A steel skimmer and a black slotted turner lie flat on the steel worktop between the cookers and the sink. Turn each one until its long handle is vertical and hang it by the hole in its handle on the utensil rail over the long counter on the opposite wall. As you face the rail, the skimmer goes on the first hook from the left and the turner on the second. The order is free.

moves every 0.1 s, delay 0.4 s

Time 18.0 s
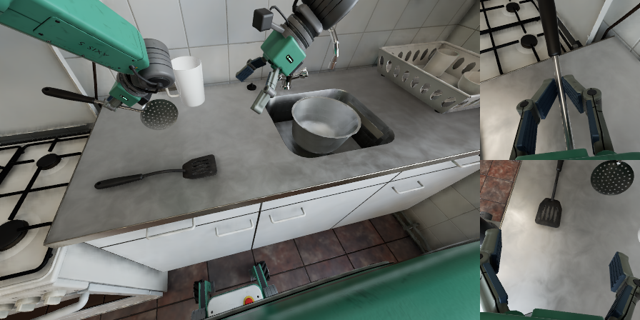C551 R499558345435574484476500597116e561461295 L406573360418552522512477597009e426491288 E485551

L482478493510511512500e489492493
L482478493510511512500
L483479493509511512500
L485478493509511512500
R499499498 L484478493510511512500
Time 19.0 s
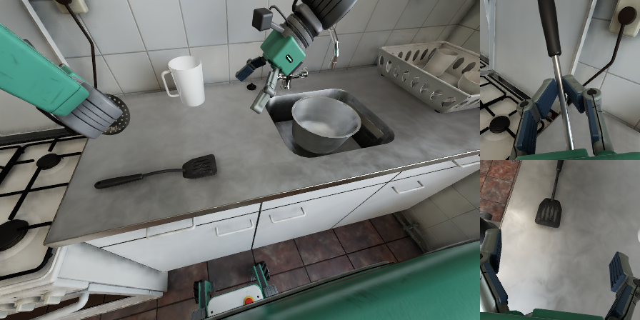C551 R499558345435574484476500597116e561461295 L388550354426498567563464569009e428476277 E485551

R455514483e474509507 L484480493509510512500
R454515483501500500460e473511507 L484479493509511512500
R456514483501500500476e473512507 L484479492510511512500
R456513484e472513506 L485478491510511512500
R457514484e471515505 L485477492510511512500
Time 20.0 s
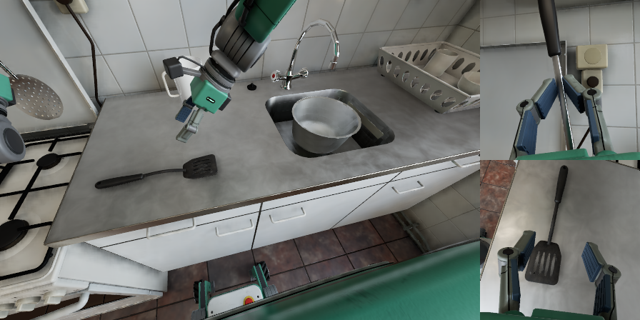C551 R460572332436575484475500597060e539469298 L371528348472447580596485523009e419481280 E485551

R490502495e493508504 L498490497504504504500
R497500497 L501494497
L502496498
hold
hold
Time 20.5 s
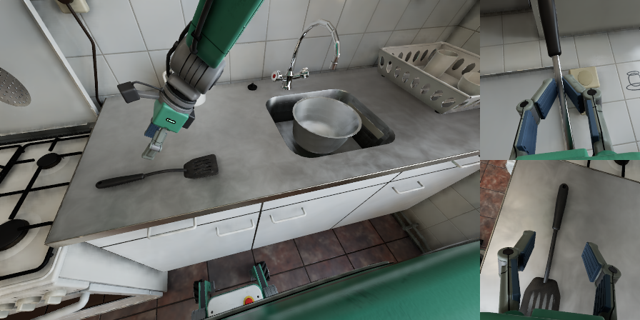C551 R443578325436575484475500597060e528476300 L365521345495434575600499506009e412485282 E485551

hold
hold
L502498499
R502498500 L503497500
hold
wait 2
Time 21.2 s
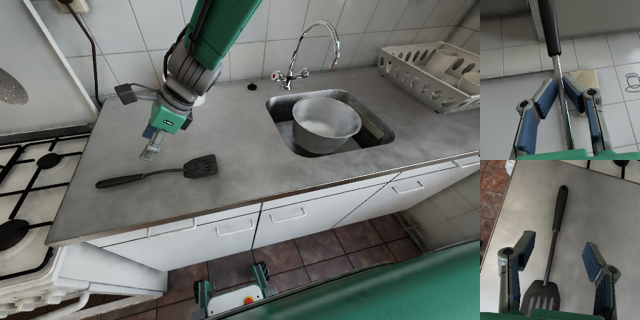C551 R442579325435575484476500597060e528477301 L365520345496433574600499505009e411486282 E485551

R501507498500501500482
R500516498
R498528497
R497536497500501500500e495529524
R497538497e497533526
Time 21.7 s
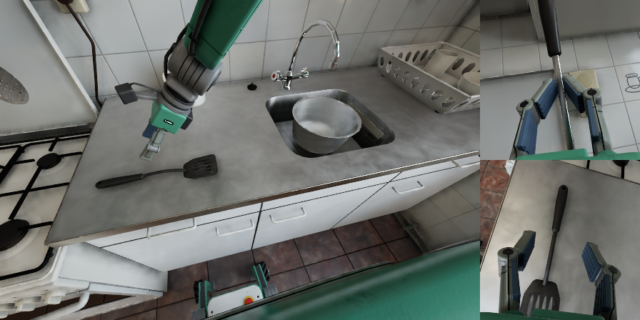C551 R442579326435575484476500597060e528477301 L365520345496433574600499505009e411485282 E485551

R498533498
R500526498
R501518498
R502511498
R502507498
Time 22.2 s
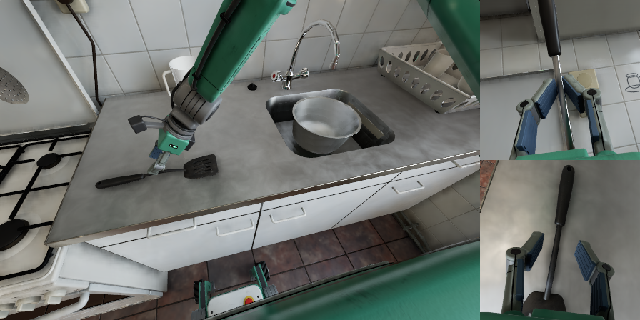C551 R440596324435575485477500597042e526489310 L365520345495434575600499505009e411485282 E485551

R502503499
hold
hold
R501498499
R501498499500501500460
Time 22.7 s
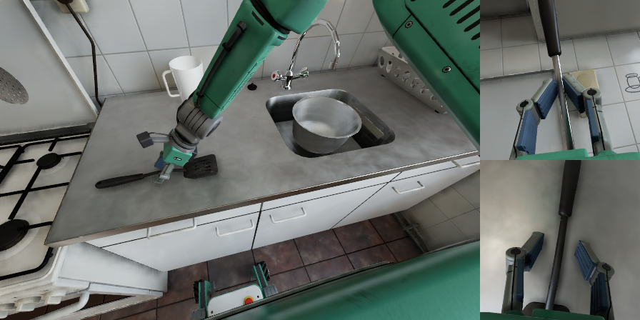C551 R440605324435575485477500597042e526497317 L365520345496433574600499505009e411485282 E485551

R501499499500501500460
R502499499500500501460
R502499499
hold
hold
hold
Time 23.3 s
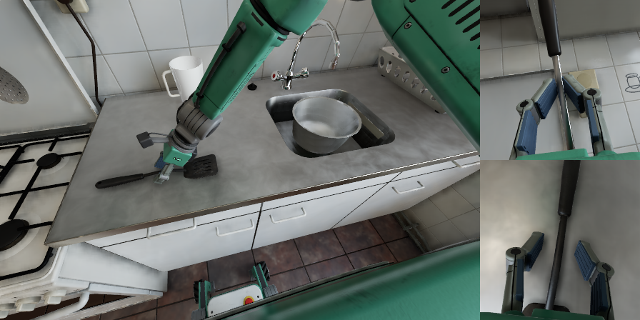C551 R440605324435575485478500598042e526498317 L365520345496433574600499505009e411485282 E485551

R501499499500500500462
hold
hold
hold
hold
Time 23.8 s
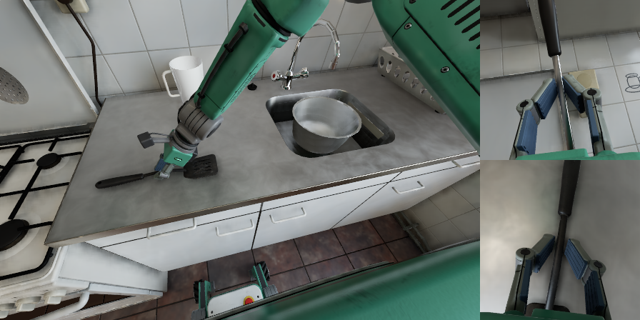C551 R440605324435574485478500598009e527498318 L365520345496433574600499505009e411485282 E485551

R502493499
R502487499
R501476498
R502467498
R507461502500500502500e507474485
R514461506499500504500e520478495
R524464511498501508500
